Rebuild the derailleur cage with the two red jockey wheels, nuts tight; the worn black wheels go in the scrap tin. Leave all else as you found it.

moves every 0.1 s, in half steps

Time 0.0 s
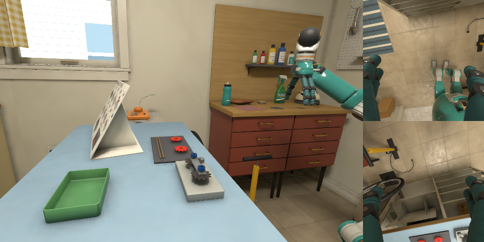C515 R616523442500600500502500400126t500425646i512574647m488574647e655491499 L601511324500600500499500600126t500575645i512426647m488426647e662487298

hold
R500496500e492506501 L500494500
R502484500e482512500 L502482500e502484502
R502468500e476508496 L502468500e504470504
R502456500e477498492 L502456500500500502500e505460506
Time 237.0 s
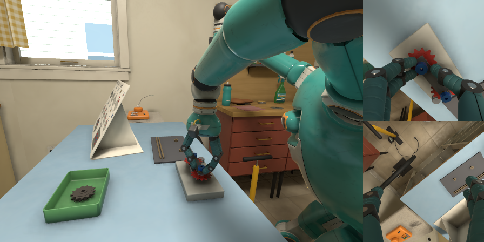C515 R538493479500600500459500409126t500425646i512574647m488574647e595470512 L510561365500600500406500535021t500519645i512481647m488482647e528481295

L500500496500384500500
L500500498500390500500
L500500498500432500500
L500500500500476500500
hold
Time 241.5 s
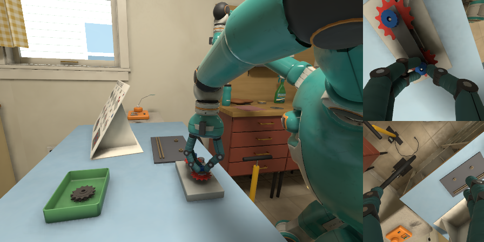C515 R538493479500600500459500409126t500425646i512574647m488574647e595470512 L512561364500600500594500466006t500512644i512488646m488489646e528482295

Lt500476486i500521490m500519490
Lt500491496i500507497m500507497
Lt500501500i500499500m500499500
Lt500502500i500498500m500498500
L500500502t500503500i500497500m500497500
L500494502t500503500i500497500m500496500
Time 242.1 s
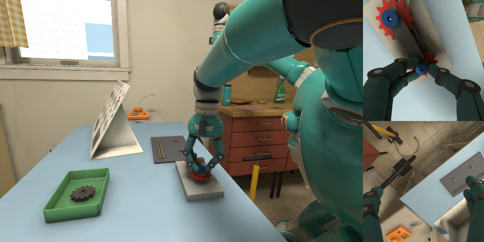C515 R538493479500600500459500409126t500425646i512574647m488574647e595470512 L512561364500600500594500466013t500516645i512484646m488486646e528482295

L500466502t500513500i500488500m500486500
L500434500t500513501m500483500
L502420498i500491500m500487500
L502426498i500495500m500495500
L500454500m500501500
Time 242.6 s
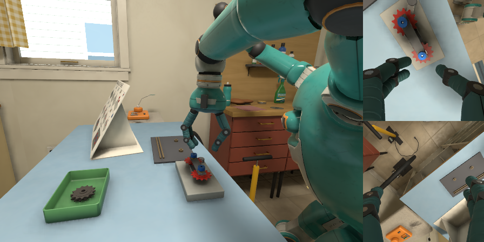C515 R538493479500600500459500409126t500425646i512574647m488574647e595470512 L512544364500600501594501466040t500529645i512473646m488470646e531480293

hold
hold
hold
hold
hold
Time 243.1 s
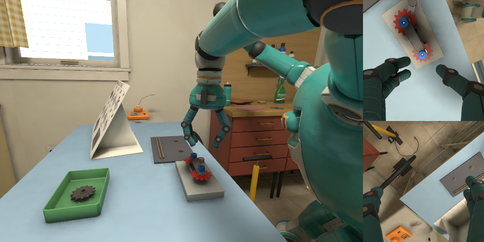C515 R538493479500600500459500409126t500425646i512574647m488574647e595470512 L512543365500600500594500465040t500529645i512472646m488472646e532479293

hold
hold
hold
hold
hold
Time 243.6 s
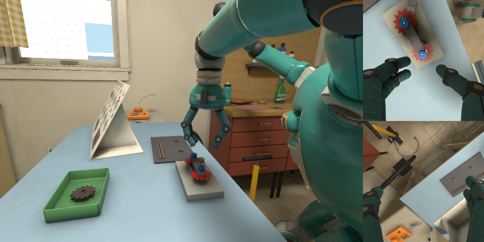C515 R538493479500600500459500409126t500425646i512574647m488574647e595470512 L512543365500600500594500465040t500529645i512472646m488472646e532479293

done
